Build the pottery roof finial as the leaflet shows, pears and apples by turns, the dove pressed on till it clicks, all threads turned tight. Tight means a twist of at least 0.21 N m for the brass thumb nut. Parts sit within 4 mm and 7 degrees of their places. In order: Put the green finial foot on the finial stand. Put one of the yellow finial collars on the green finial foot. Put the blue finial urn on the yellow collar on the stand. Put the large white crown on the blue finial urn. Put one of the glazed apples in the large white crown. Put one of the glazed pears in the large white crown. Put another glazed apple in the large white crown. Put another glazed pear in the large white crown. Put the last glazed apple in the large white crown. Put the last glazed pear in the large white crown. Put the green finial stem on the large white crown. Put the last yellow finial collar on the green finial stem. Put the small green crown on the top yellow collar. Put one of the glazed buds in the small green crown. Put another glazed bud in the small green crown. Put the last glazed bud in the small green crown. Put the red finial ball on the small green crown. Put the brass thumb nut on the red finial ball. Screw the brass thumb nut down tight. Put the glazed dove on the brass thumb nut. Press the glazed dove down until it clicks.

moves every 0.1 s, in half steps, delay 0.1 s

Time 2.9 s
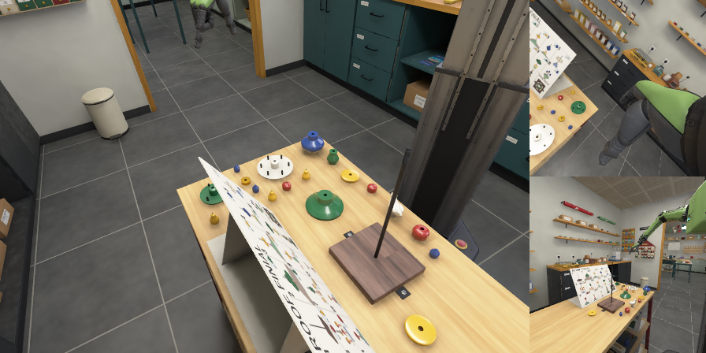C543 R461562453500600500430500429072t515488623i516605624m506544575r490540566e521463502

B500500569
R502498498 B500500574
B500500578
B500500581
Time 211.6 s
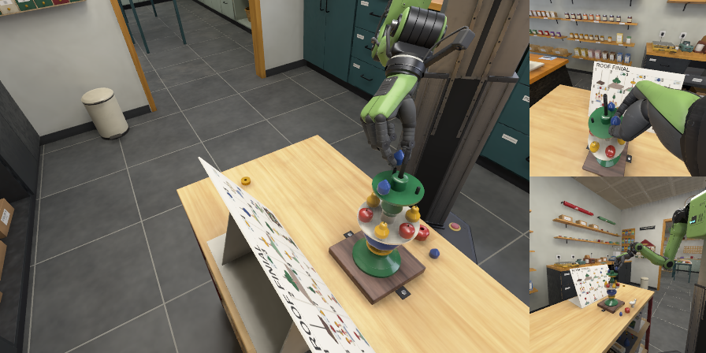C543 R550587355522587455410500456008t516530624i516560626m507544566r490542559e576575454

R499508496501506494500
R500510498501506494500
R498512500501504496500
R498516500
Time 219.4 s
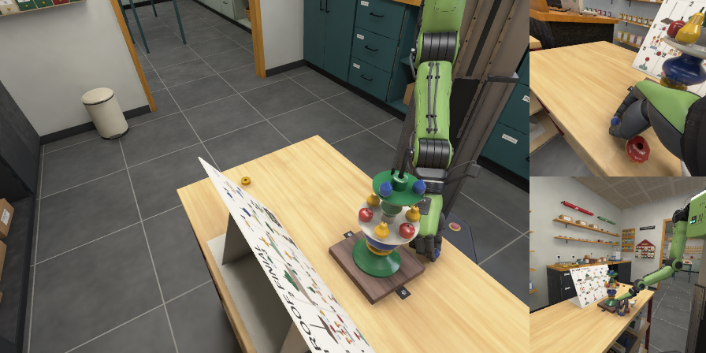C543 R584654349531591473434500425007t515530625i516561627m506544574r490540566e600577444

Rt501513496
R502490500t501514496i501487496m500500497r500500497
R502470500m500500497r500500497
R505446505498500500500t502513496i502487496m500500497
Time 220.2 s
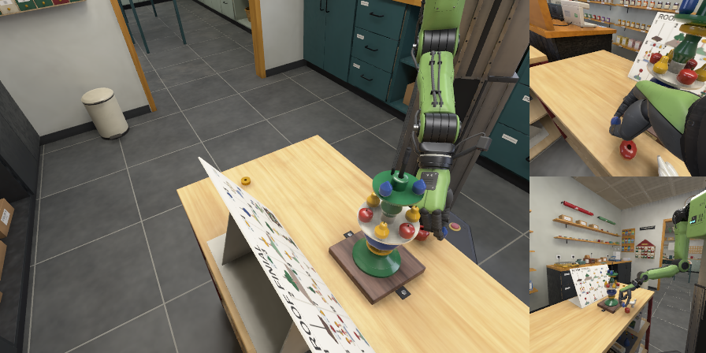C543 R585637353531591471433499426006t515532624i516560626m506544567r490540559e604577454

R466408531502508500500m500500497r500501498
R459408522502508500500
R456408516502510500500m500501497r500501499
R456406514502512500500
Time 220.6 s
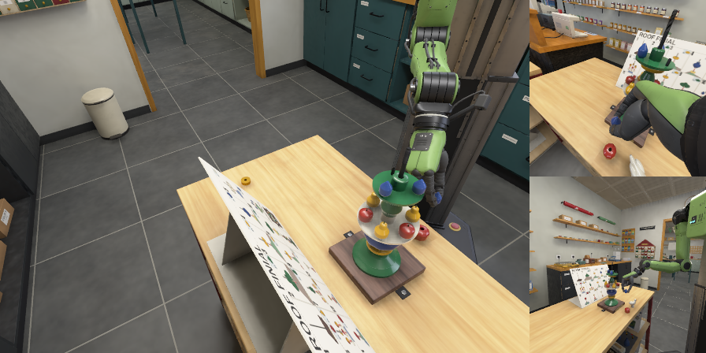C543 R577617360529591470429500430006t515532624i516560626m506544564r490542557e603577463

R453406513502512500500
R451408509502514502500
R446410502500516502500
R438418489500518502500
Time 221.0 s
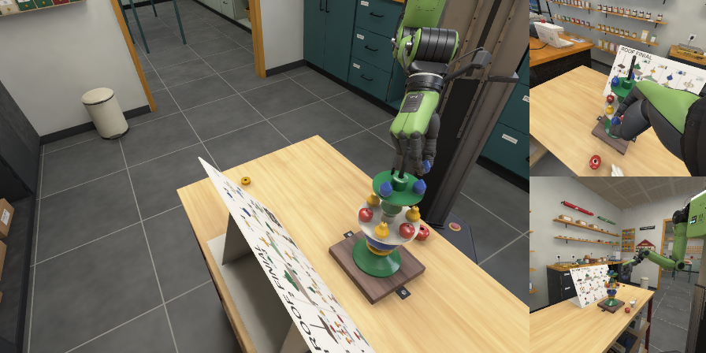C543 R567597362526591468422500437006t515532624i516560626m506545563r490542556e592578462

R430434474500520502500
R434460465500518502500
R447490467500514500500
R466506477502510498500
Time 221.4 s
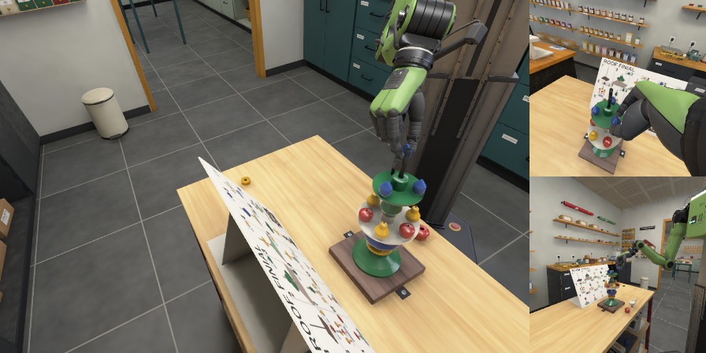C543 R553585357520591465414499448006t515532624i516560626m506545563r490542556e579576453

hold
R498500498
hold
hold
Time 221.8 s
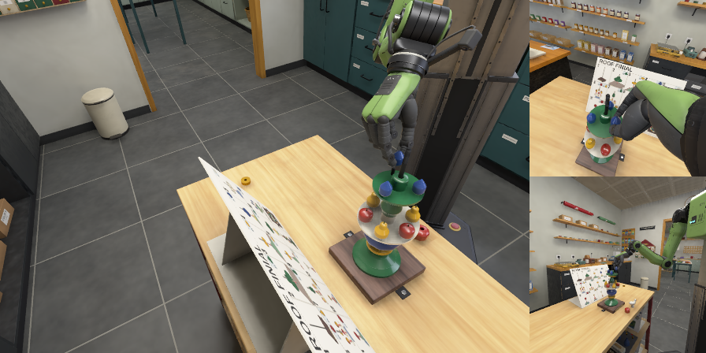C543 R550586355520591465413501451006t515532624i516560626m506545563r490542556e576575450

R496504499500502500500
R496508499500504498500
R498512498499504496500
R500514498
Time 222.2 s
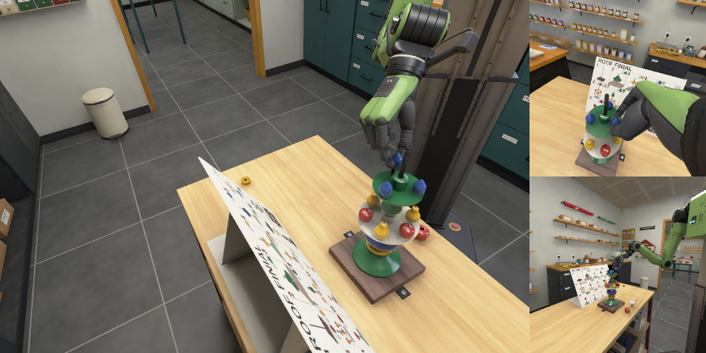C543 R549588354521591464412501452006t515532624i516560626m506545563r490542556e575575450

R500516500
R500518500
R500518500
R500516500
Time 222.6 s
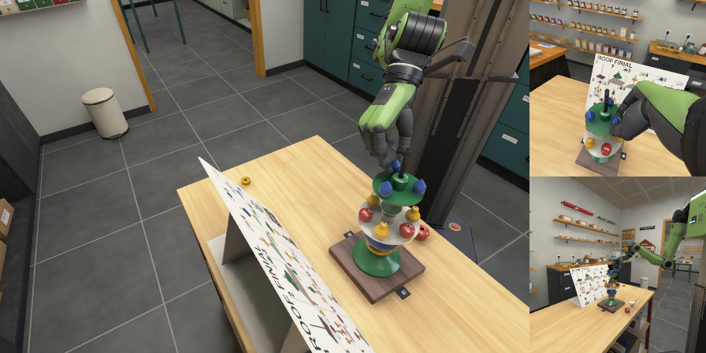C543 R549591354521591464412502453006t515532624i516560626m506545563r490542556e576575451

R500510500500500500500
hold
hold
hold
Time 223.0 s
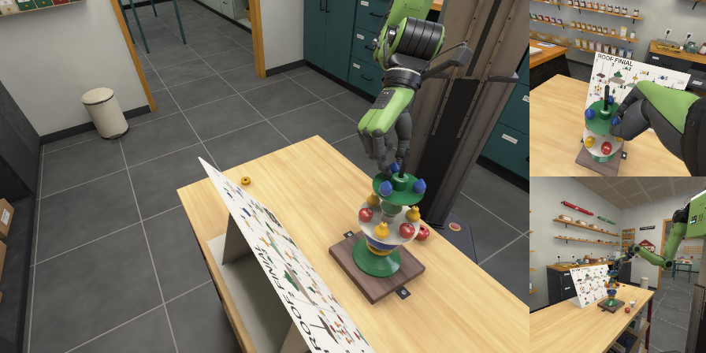C543 R549593354522591464412502453006t515532624i516560626m506545563r490542556e576575451

R500502500t501508498i501492498
Rt500501500i500499500
Rt500499500i500501500
Rt500498500i500502500
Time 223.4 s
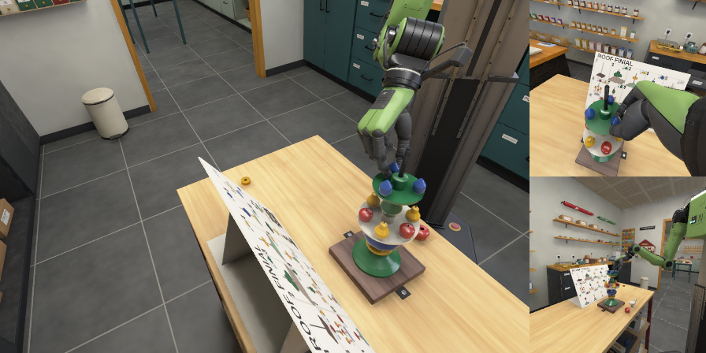C543 R549593354522591464412502453008t515531625i516561626m506545563r490542556e576575452

Rt500497500i499504500
Rt500496500i499506500m500500502r500499502
Ri499506500r500499505
Rt500499500i499506499m500499505r500498506
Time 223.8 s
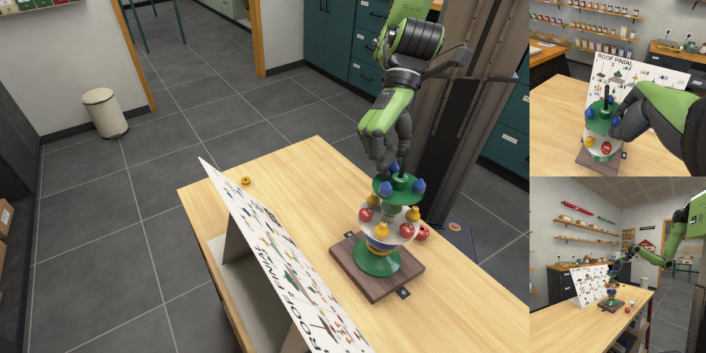C543 R549593354522591464412502453013t515527625i515564626m506545563r490542557e576575452

Rt500501500m500498508r500499506
Rm500499505r500499505
R494500499500502500500
R483500496500504500500m500500502r500500502
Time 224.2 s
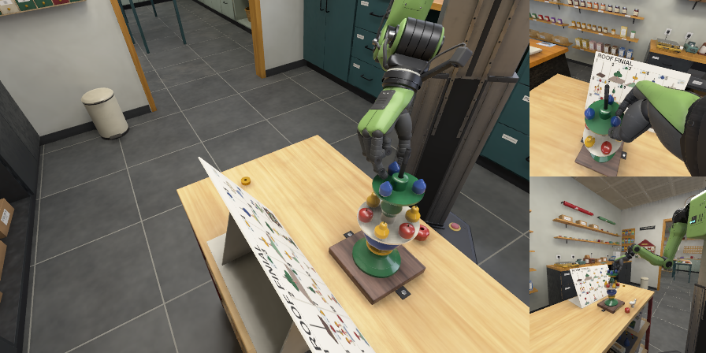C543 R549593354522591464412502453014t515527625i515569625m507543570r490540565e576575452

R477500495500506500500i500500501
R479500495500506500500i500499501
R486500498500504500500t500502499i500501500m500500503
Rt501507499i501497499m500500502
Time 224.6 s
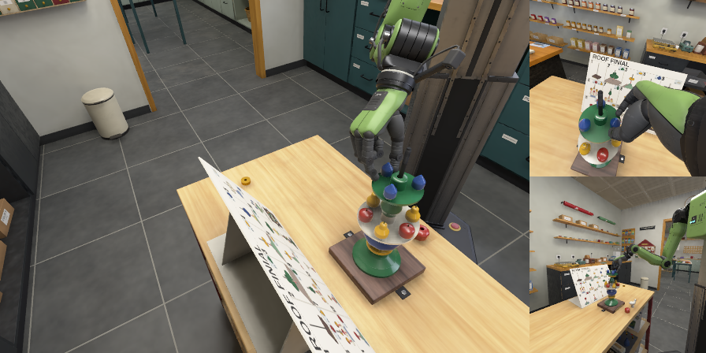C543 R545593353520591463410502456015t515526625i515569626m507543572r490540566e574574451

R498500498t500501500i500497500
R500500498t500499500
Rt500497500
hold
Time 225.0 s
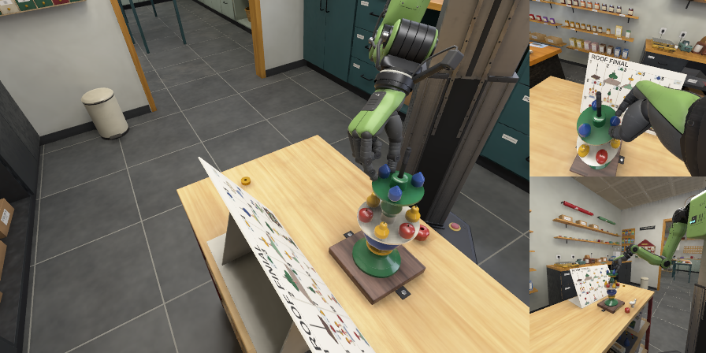C543 R545593353520591463410502457012t515528624i515567626m507543574r490540566e573574450

hold
hold
R510498503500498500500
R517496506500496500500i500499499
R515498504
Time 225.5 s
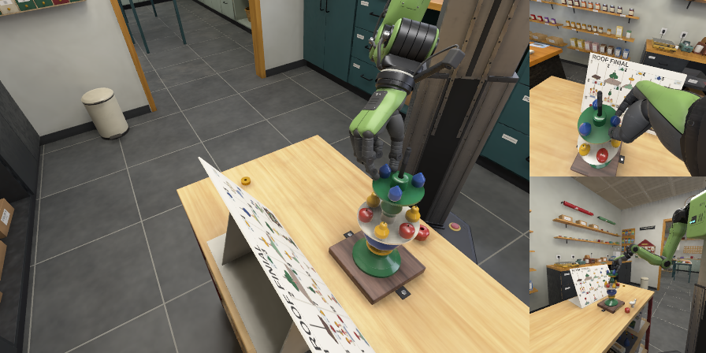C543 R546593354520591463410502456013t515527624i515567626m507543574r490540566e574574451

hold
R502500500
hold
hold
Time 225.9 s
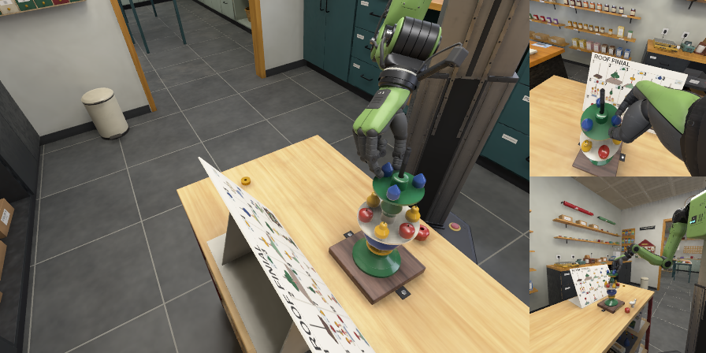C543 R547592354521591464411502455013t515527624i515566625m507543574r490540566e575575451

hold
R500500502
hold
R500500500
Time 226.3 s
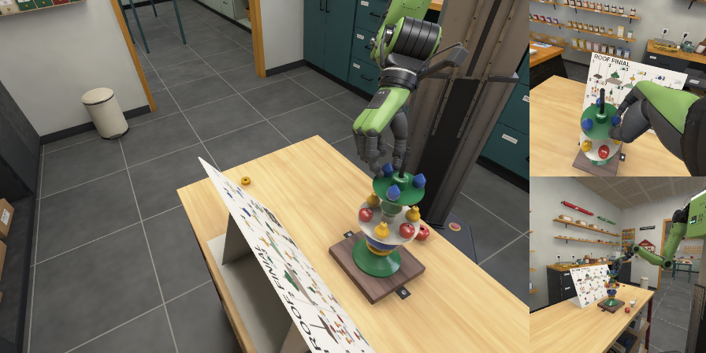C543 R547592354521591464411502455013t515527624i515566625m507543574r490540566e575575451

hold
hold
hold
hold
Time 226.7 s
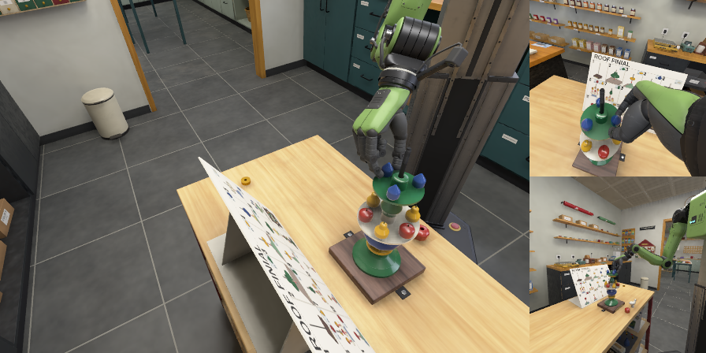C543 R547592354521591464411502455013t515527624i515566625m507543574r490540566e575575451

hold
hold
R493500495500502500500
R487500492500504500500
R489500493
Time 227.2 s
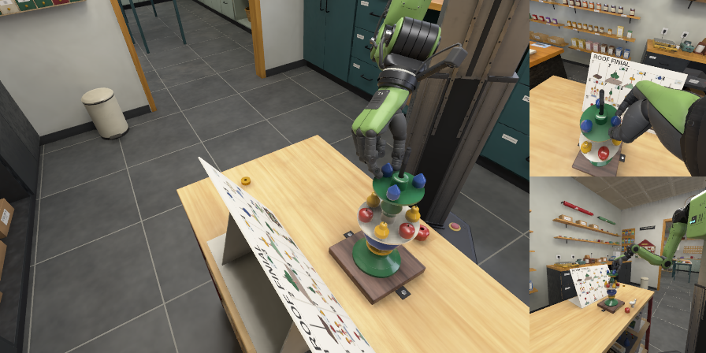C543 R546592354520591463410502456013t515527624i515566625m507543574r490540566e574574451

hold
R498500500
hold
hold
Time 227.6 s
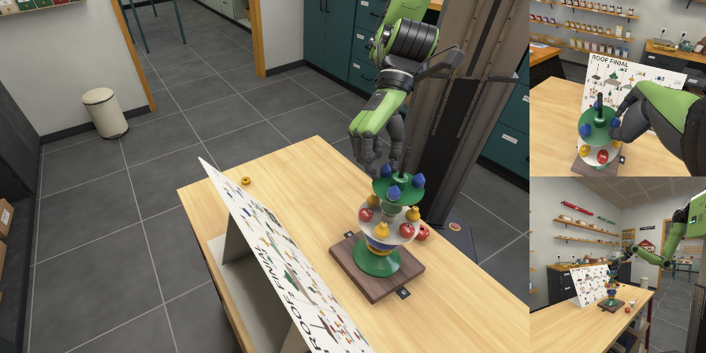C543 R545592353520591463410502457013t515527624i515566625m507543574r490540566e574574450

hold
hold
R502480502t500491500i500510500
R505460505500502500500t500486500i500515500
R507450505501498504500
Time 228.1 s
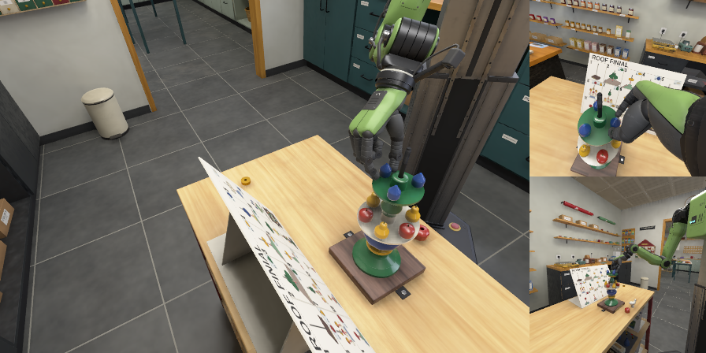C543 R545591353520591463410502457015t515525624i515567625m507543574r490540566e573574450

R510454513503494508500
R524478539506486511500
R540506565506478513500
R548538568508476511500
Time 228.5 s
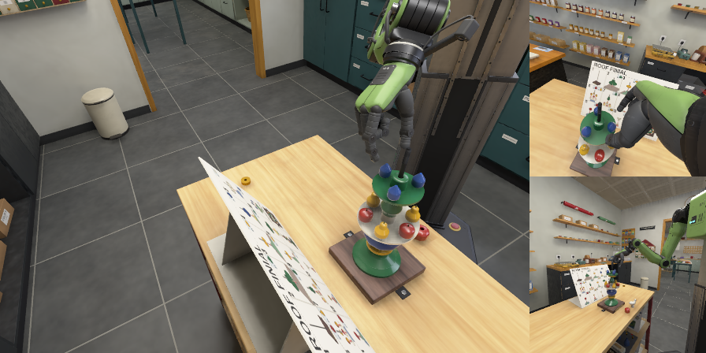C543 R548583357517592466412499452034t515513624i515581625m507543574r490540566e572574451

R550562555507476507500
R549582533507476503500
R549590517507476503500
R546594510507478503500
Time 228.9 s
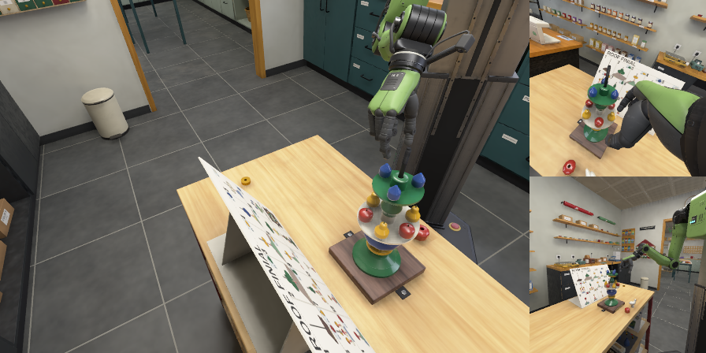C543 R557595370517595473422496437034t515513624i515581625m507543574r490540566e581576467

R543594506507480503500
R541594502505480503500
R538596497505482503500
R535598491507482503500
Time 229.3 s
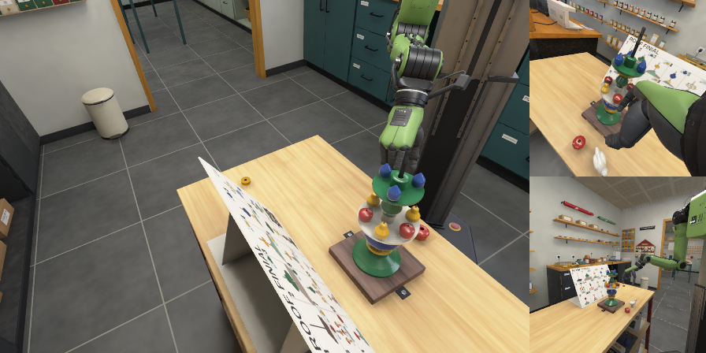C543 R567615371518596481433497426034t515513624i515581625m507543574r490540566e592577470

R530592486507484503500
R524574486505488503500
R517554490502490502500
R509530495502494502500
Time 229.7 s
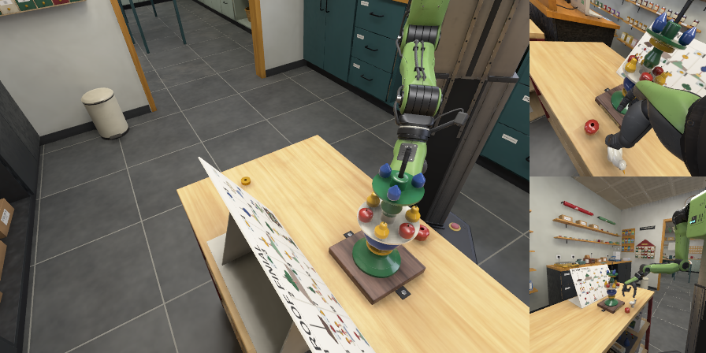C543 R573634369518598487443499418034t515513624i515581625m507543574r490540566e598577466

R502510500
hold
hold
hold
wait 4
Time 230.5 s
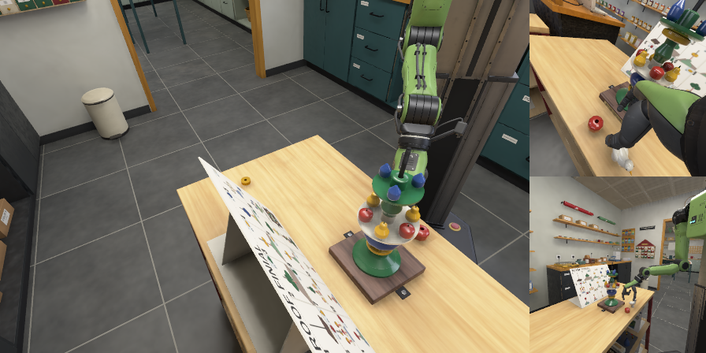C543 R574638369517598488445500417034t515513624i515581625m507543574r490540566e599577465

hold
R498500498
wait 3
R511512490500498500500
R521524481500494500500
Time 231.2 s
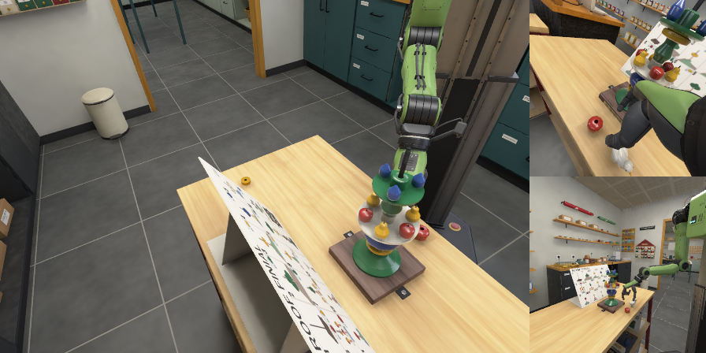C543 R574638368517598488445500417034t515513624i515581625m507543574r490540566e599578464

R525536476500492500500
R523544477500492500500
R520542481
R515536490
